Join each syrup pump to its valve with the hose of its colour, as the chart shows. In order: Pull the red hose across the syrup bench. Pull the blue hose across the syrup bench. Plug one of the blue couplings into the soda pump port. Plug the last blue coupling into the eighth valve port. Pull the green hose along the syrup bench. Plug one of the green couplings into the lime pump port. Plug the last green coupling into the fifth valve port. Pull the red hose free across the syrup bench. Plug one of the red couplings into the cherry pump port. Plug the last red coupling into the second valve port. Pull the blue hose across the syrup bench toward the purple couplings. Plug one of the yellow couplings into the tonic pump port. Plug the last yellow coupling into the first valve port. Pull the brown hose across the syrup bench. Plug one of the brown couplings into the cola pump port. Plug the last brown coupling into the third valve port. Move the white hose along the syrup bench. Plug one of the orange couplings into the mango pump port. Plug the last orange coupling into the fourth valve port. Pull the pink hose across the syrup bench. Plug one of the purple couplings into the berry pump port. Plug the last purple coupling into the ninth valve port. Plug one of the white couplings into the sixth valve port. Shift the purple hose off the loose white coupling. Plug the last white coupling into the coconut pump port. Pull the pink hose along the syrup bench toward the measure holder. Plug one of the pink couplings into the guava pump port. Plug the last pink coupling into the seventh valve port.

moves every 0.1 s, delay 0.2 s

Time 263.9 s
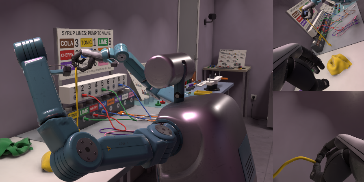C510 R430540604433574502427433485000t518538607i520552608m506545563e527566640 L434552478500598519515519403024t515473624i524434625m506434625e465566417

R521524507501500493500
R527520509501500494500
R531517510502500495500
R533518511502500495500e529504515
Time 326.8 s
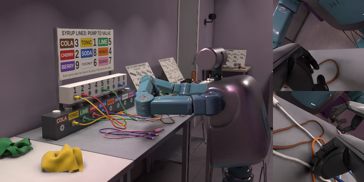C510 R524622731492600496534499406002t515538624i523555625m507556625e583591761 L541613696498600509409502459008t517469606i518437608m506457575e511582617

Rt499498500 L499533500
L500527500
Rt499497501 L500519500500500501500
L500511500
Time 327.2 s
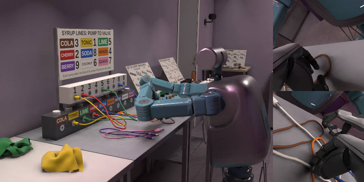C510 R524622731492600496534499406002t516538624i523555625m507556625e583591761 L540625696499600509409502459008t517469606i518437608m506457575e511589616

L500505500
hold
hold
Lt500495500i500505500
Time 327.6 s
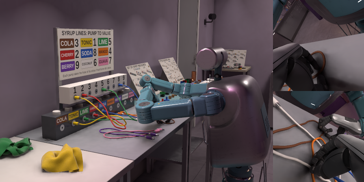C510 R524622731492600496534499406003t516538625i523555625m507556625e583591761 L541628696498600509409501459007t517469606i518437608m506457575e511590616

Rt499497500
hold
Li500505500
Rt498497501 Lt500499500
Lt500499500i500505500
